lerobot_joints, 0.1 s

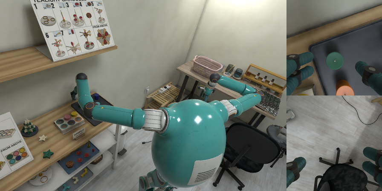R joints 15 93 7 137 91 -95 82, 306 -368 997, 13 -9 -99, 85 -51 16, 84, tips 0 -51 145, 12 50 146, -12 50 146. L joints 54 67 -32 63 -109 73 -82, 596 528 906, 36 4 -93, 11 -99 0, 61, tips 0 40 145, 12 -38 146, -12 -39 147. Torso joints 476. Base. Camera -515 613 1807, 70 -38 -60, -35 -92 17
{"right_j1.pos": 15.0, "right_j2.pos": 93.3, "right_j3.pos": 7.1, "right_j4.pos": 137.0, "right_j5.pos": 91.0, "right_j6.pos": -94.9, "right_j7.pos": 82.1, "right_grip.pos": 66, "right_thumb_x.pos": 0.0, "right_thumb_y.pos": -50.8, "right_thumb_z.pos": 145.4, "right_index_x.pos": 11.5, "right_index_y.pos": 49.9, "right_index_z.pos": 146.4, "right_middle_x.pos": -11.5, "right_middle_y.pos": 49.9, "right_middle_z.pos": 146.4, "left_j1.pos": 54.4, "left_j2.pos": 67.2, "left_j3.pos": -31.5, "left_j4.pos": 63.0, "left_j5.pos": -109.2, "left_j6.pos": 73.3, "left_j7.pos": -81.9, "left_grip.pos": 49, "left_thumb_x.pos": 0.0, "left_thumb_y.pos": 39.9, "left_thumb_z.pos": 145.2, "left_index_x.pos": 11.5, "left_index_y.pos": -38.3, "left_index_z.pos": 146.3, "left_middle_x.pos": -11.5, "left_middle_y.pos": -38.5, "left_middle_z.pos": 146.7, "t1.pos": 476.0, "forward.pos": 0.0, "left.pos": 0.0, "turn_left.pos": 0.0}

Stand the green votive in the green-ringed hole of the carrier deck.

{"right_j1.pos": 14.9, "right_j2.pos": 93.2, "right_j3.pos": 7.3, "right_j4.pos": 137.1, "right_j5.pos": 91.0, "right_j6.pos": -94.9, "right_j7.pos": 82.1, "right_grip.pos": 66, "right_thumb_x.pos": 0.0, "right_thumb_y.pos": -50.6, "right_thumb_z.pos": 145.4, "right_index_x.pos": 11.5, "right_index_y.pos": 49.9, "right_index_z.pos": 146.3, "right_middle_x.pos": -11.5, "right_middle_y.pos": 49.9, "right_middle_z.pos": 146.3, "left_j1.pos": 55.0, "left_j2.pos": 65.9, "left_j3.pos": -32.4, "left_j4.pos": 61.9, "left_j5.pos": -110.5, "left_j6.pos": 72.9, "left_j7.pos": -80.8, "left_grip.pos": 49, "left_thumb_x.pos": 0.0, "left_thumb_y.pos": 39.6, "left_thumb_z.pos": 145.2, "left_index_x.pos": 11.5, "left_index_y.pos": -38.4, "left_index_z.pos": 146.3, "left_middle_x.pos": -11.5, "left_middle_y.pos": -38.9, "left_middle_z.pos": 146.8, "t1.pos": 476.0, "forward.pos": 0.0, "left.pos": 0.1, "turn_left.pos": 0.0}
